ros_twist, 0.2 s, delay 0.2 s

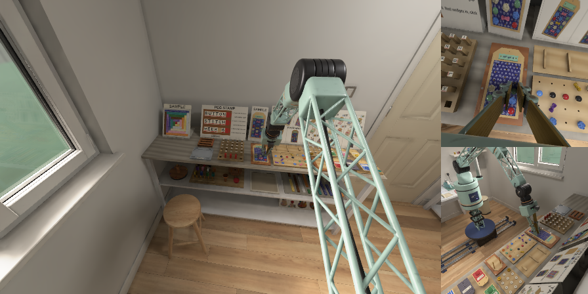R 1095 27 47, 39 0 -92, 0 -100 0, 17. Base. Camera 67 222 821, 80 11 -59, 14 -99 0

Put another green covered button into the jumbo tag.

twist: {linear: {x: 0.000, y: 0.000, z: 0.000}, angular: {x: 0.00, y: 0.00, z: 0.00}}
gripper: {position: 0.032}
cmd_vel: {linear: {x: 0.000, y: 0.000}, angular: {z: 0.00}}
